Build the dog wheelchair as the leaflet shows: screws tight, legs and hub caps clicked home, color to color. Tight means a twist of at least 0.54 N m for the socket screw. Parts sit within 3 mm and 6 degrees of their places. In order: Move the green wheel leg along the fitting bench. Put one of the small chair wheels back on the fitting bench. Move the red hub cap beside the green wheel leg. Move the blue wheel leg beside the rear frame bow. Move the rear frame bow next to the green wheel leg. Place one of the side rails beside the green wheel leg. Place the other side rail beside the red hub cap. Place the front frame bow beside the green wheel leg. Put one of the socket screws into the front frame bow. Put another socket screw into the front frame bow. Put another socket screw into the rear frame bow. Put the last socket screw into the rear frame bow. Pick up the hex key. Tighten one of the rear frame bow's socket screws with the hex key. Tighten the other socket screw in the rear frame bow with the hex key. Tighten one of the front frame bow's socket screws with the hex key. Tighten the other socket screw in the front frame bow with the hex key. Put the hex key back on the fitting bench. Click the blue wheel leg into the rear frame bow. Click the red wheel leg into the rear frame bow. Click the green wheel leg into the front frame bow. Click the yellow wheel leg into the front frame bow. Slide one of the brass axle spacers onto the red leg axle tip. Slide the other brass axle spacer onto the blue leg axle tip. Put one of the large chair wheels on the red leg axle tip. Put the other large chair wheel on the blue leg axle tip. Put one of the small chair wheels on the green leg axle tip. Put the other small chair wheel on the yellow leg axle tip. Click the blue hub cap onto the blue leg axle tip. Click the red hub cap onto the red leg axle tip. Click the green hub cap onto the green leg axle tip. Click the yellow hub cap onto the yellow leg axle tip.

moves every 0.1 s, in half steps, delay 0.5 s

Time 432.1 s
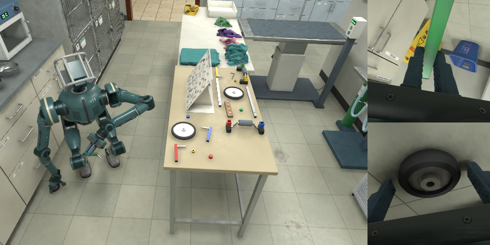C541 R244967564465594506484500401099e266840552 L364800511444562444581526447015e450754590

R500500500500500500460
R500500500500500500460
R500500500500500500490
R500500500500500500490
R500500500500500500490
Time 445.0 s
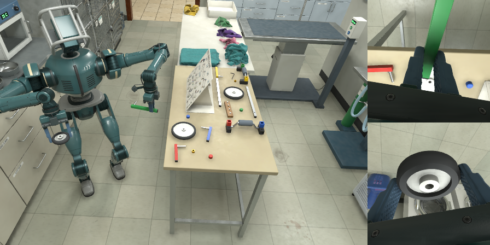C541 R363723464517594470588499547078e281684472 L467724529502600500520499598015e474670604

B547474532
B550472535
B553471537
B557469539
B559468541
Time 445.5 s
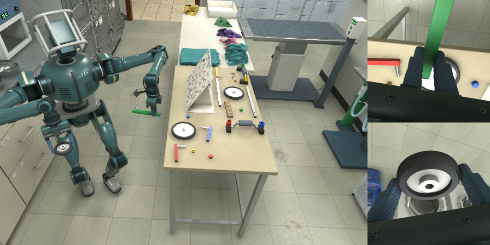C541 R374722446519594472584499555078e292684446 L471724520502600501511499599015e472670595

B560467542
B562466543
B564466544
B564466545
B565465545
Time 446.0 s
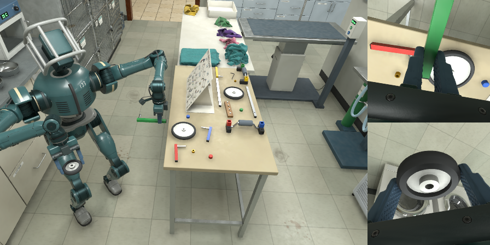C541 R395723418523594475575499566078e314684406 L481724505502600501497499600015e471670579

B564465544
R500500500 B563465544
B561467543
B560468541
B557469539
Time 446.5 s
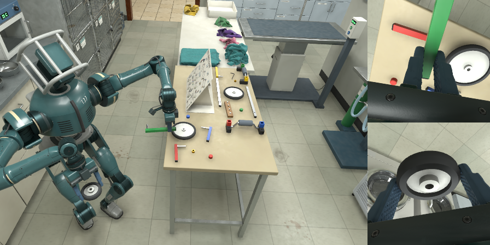C541 R428722388527594479562499579078e347684365 L497724489502600501479499598015e473670562

B553470537
B549472535
B546475532
B542477529
B537479526
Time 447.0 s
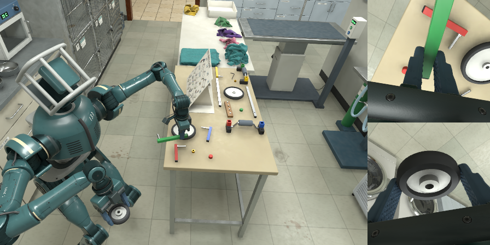C541 R457723368530594484550499587078e384684330 L511724478502600502465499594015e477670545

B532481523
B527484519
B522488515
B517491511
B511494508
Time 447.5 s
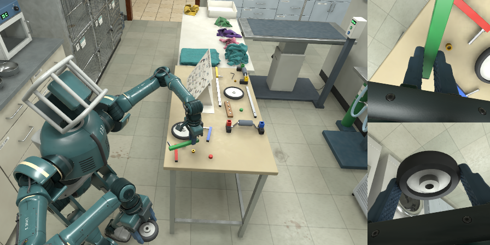C541 R483723355531594487539499592078e415684309 L523724471501600502454499589015e482670533

B505497504
B503498503
B508495506
B516491511
B524487516
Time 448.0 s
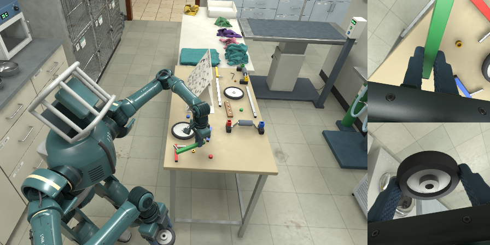C541 R495723351532594489534499594078e430684301 L529724468501600502450499586015e485670528

B532483521
B539480526
B544477530
B549475534
B554472537
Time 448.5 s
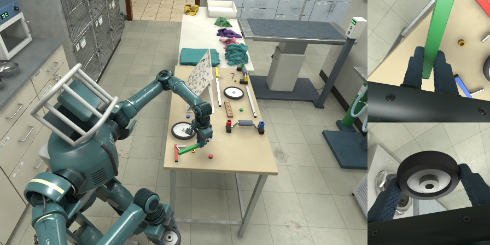C541 R504722348533594490531499595078e438684297 L534724466501600502446499584015e487670526

B557471539
B561469541
B562469543
B563469543
B563469543
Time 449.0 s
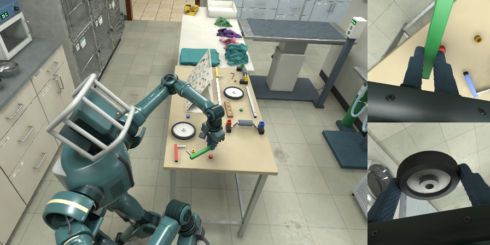C541 R531723342533594494520499598078e473684283 L547724463501600502437499578015e494670516

B562469542
B560469541
B557471539
B552473536
B548476533
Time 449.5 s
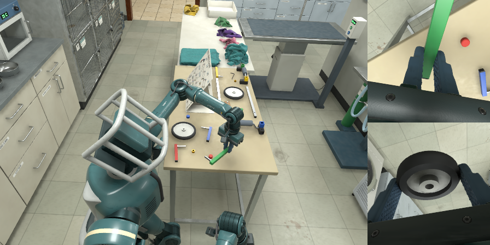C541 R574723338534594500503499600078e523684271 L569724460501600502425499566015e507670504

B542478529
B536481525
B529484520
B522488515
B515492510
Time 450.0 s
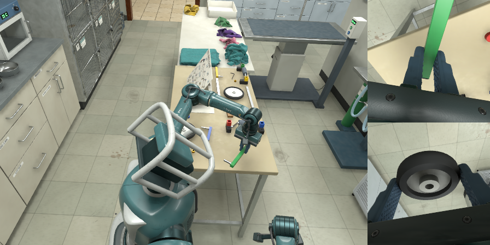C541 R606723340534594504490499600078e568684267 L585724460500600502417499556015e519670495

B507496505
B504498503
B506497506
B513493511
B520488517
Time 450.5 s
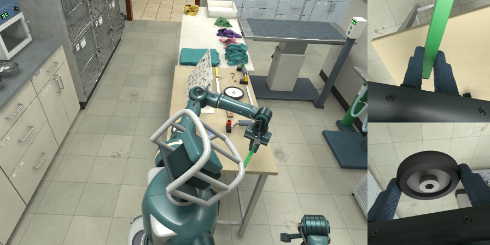C541 R623723343533594506483499599078e591684267 L594724461500600502413499550015e526670492

B527485522
B533482527
B539479531
B544477536
B548475540
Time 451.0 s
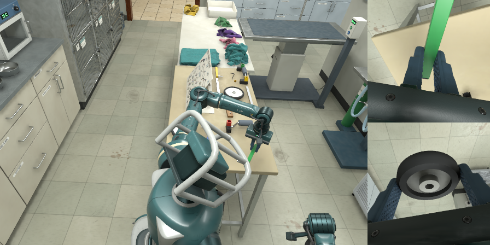C541 R631722345533594508479499598078e600684268 L597724463500600502411499546015e527670490

B552473543
B556471546
B559470548
B561469550
B563467552
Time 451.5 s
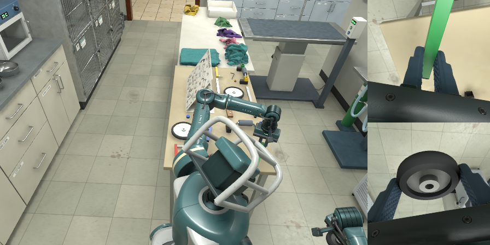C541 R654723354532594511468499595078e634684275 L607724467500600502407499536015e535670486

B564467553
B565467553
B564468552
B563468552
B561469551
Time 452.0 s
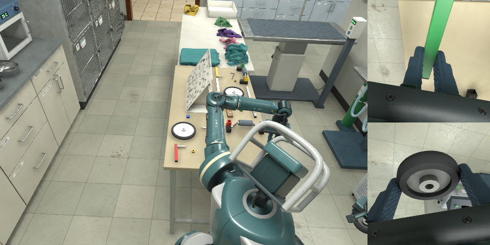C541 R688723374529594517451499587078e683684292 L621724476500600502402499518015e547670482

B558470548
B555471545
B552473542
B547475539
B542478535
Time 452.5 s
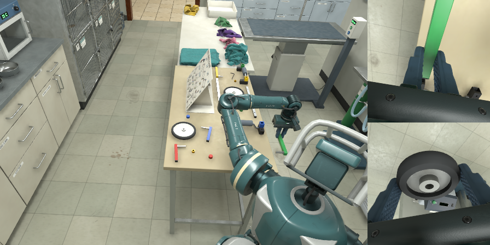C541 R720723402525594522435499576078e731684320 L635724489499600502400499498015e560670480

B536481531
B531483526
B525486521
B519490515
B512493510
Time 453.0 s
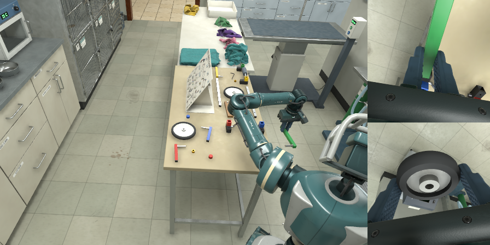C541 R741723428521594526424499565078e765684349 L643724500499600502401499483015e571670480

B506496505
B503498504
B505497509
B509493517
B515489525
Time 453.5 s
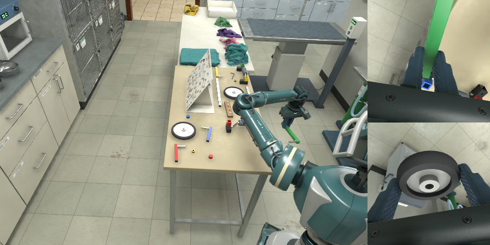C541 R749723441520594528420499559078e779684364 L646724506499600502403499476015e576670481

B520485533
B525482540
B529480548
B533478554
B536475560
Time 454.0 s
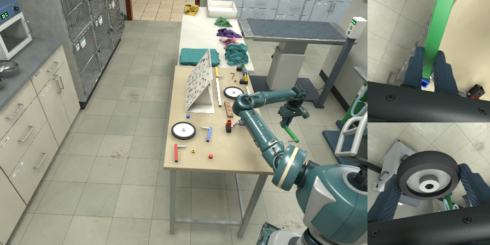C541 R750722447518594529417499555078e784684372 L644724508499600502404499471015e575670479

B539473565
B542472570
B545470574
B547469577
B550468581
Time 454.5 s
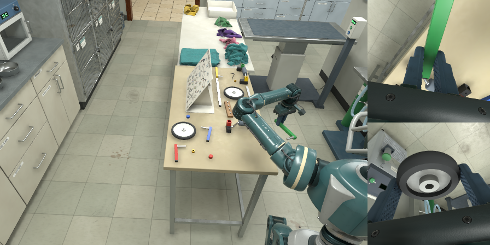C541 R753722476512594532407499537078e799684405 L636724513498600501412499452015e575670471

B551467582
B551467583
B551467584
B550467582
B550468581
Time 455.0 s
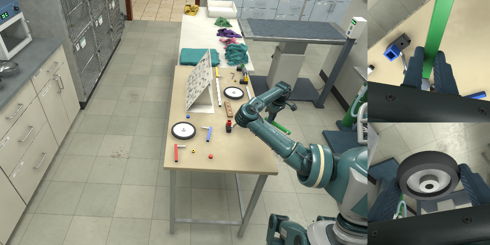C541 R747722510503594534401499512078e810684458 L625724516498600501428499431015e577670459

B548469579
B546469576
B544470573
B541472568
B538475563
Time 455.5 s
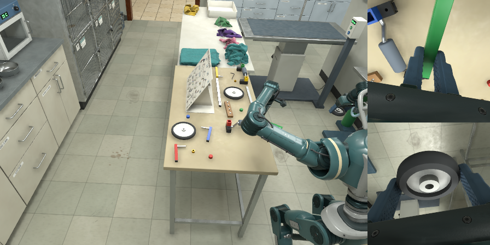C541 R726723552492594533403499478078e805684519 L609724516498600500455499411015e582670447

B535477557
B531479552
B527481545
B522484538
B517487530
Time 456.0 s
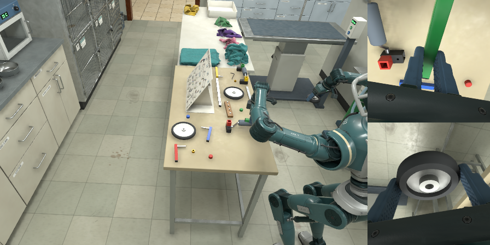C541 R704723576484594530411499455078e786684567 L599724513498600500478499403015e590670439

B513491521
B509494514
hold
hold
hold
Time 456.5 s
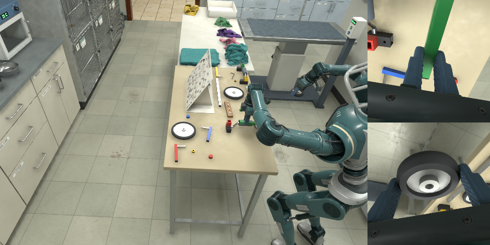C541 R685723589480594527419499441078e768684592 L592724510498600499494499400015e595670435

hold
hold
L498510518500506500500
L497522540500514500500
L493536562500524500500
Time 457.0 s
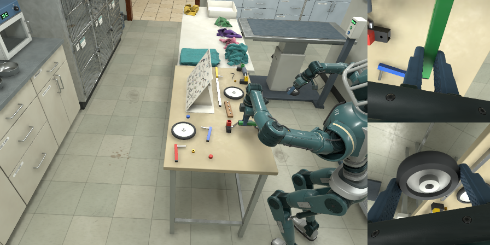C541 R683722589479594527420499439078e765684596 L591724509498600499496499400015e596670435

L490546579500530500500
L492550586500532500500
L492548583501530499500
L493536562503524500500
L497524542501516501500
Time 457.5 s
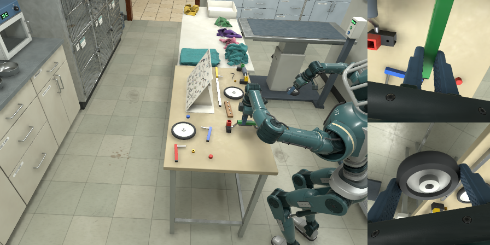C541 R683723590479594527420499439078e765684596 L590728517498600499486499401015e595670442

L497510523501508501500
hold
L500500500
hold
B500500501
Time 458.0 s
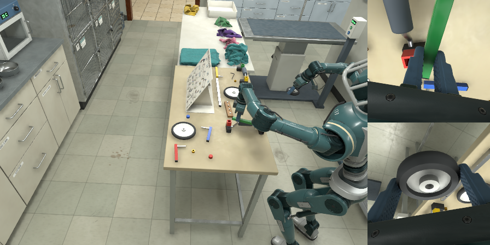C541 R683723590479594527420499439078e765684596 L588739535498600499463499407015e595674461

B502497509
B506491525
B510485542
B514480555
B516477563
B516477567
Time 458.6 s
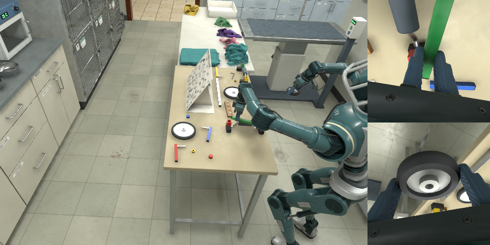C541 R683723590479594527421499439078e764684597 L588740536498600500462499407015e595674461

B515478564
B513481555
B510485541
B506492524
hold
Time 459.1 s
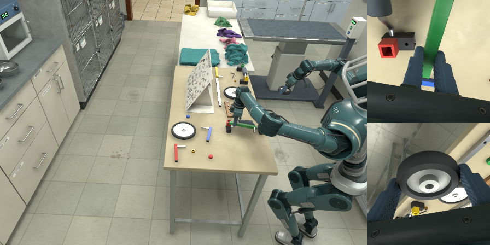C541 R665723592474594522433499426078e741684615 L582740521498600499480499402015e604674448

hold
hold
hold
hold
hold
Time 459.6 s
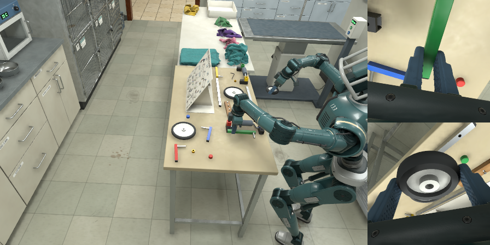C541 R649723591471594518446499416078e724684624 L578740508498600499496499400015e610674441

L500520503
L501542507
L501550507
L501540507
L501524504
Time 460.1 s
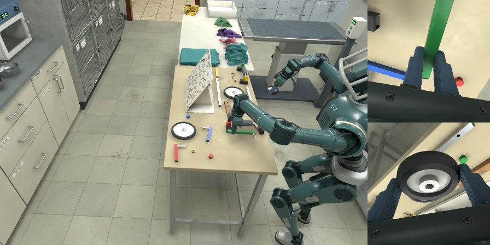C541 R650723590471594518445499416078e725684624 L578740508498600499495499400015e610674441

hold
hold
hold
L500516500
L499536499
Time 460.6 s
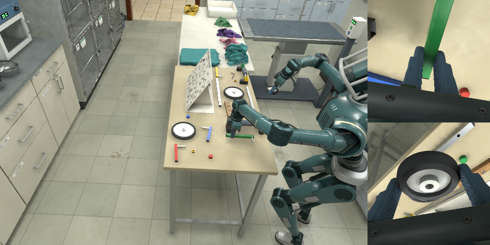C541 R649723591471594518445499416078e725684624 L579750510498600499495499400015e609678443

L499546499
L500544500
L500534500
L500524500
L500518500
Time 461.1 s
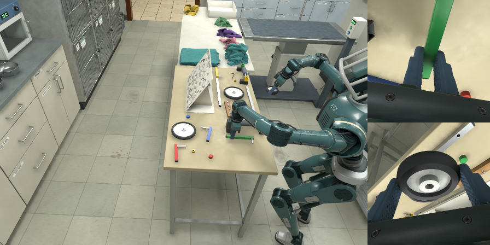C541 R649723591471594518445499416078e725684624 L579755509498600499495499400015e608680443

L501516499500500500519
L500508500
L500502500
hold
hold
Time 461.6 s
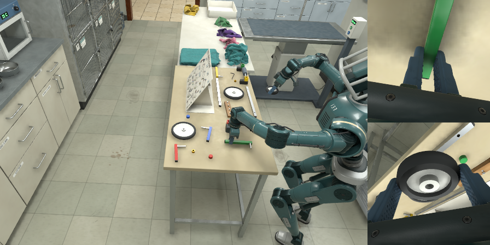C541 R649723591471594518445499416078e725684624 L579763509498600499495499400015e608684444

hold
R482512490 L500484500
R458528477 L501468501
R433544465 L500454500e504472496
R414556455 L501444499
R403564449 L500432500
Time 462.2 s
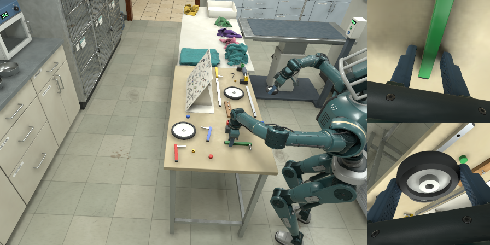C541 R649723591471594518445499416078e725684624 L579763509498600499495499400034e607684444

R397566446 L500428500
R402564448 L500428500
R412558452 L501436499
R431544464 L500450500
R452530474 L500464500
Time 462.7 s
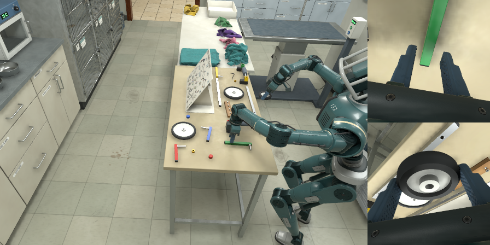C541 R634733582472594518445500416078e705689617 L579752509498600499495499400034e609678443

R476514487 L501482501
hold
L500500500
hold
R500502500
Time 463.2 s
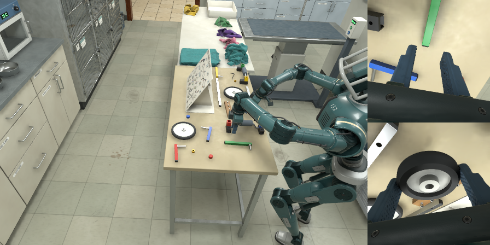C541 R611748570472594518445500416078e687695602 L579736509498600499495499400034e610672441

R500518500
R501536501
R501544501
R500544500
R500534500
R500526500
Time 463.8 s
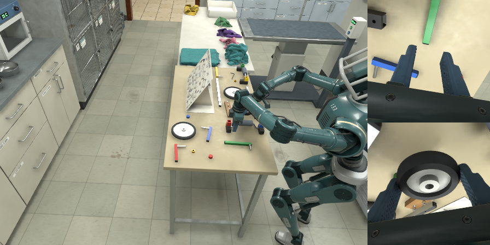C541 R609750569471594518446499416078e687696602 L579734509498600499495499400034e610672441

R500520500
R500516500500498500517
R500510500
hold
hold
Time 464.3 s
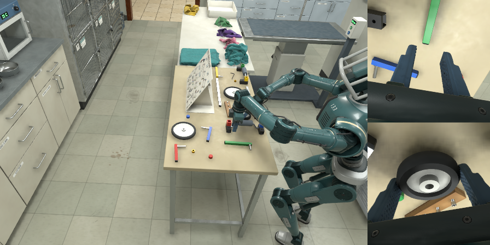C541 R609761570471594518445499416078e687701601 L579734509498600499495499400034e610672441

hold
hold
R504484496 L485506487
R510468493 L466514471500498500503
R511454492 L447524454
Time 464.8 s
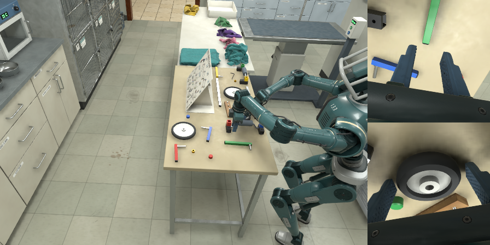C541 R609763570471594518446499416095e687702601 L579734509498600499495499400034e610672441

R513446493 L433532443500498497503e500520480
R509434494 L423538432e499522484
R503426497 L420538430e497526489
R501426499 L423536432500498500500e496524499
R501434499 L432530441
R500450500 L450522457
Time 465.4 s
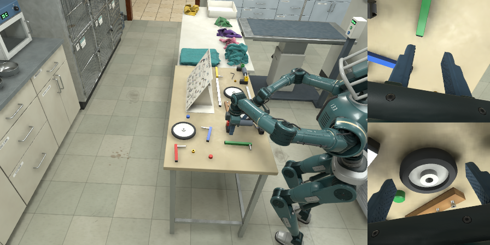C541 R611756568471594518446499416095e688698603 L570738502498600499496499400039e610676438

R500466500 L466516471500500500503
R500482500 L483508486
hold
hold
hold
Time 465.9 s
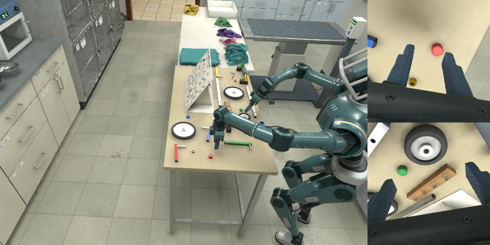C541 R612737568471594518446499416095e688689603 L551747484500600499498499400039e609682438

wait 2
L500516500
L500534500
L500542500
L499540501
L500534500
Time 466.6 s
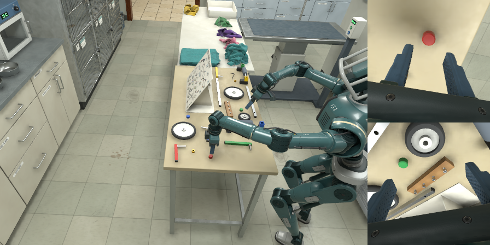C541 R612734568471594518446500416095e688688603 L548749482500600499498499400042e608683439

L500532500
L500530500
L500526500
L501516501
hold
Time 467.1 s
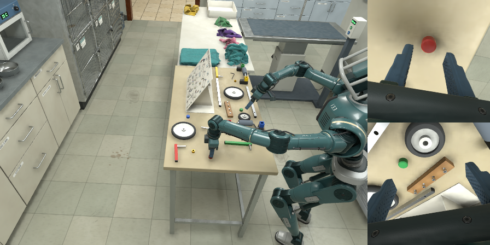C541 R612734568471594518446500416095e688688603 L548758481500600499498499400042e608687440

hold
L500498500500500500460
L499498499500500500460
L499500499500500500463
L500500500
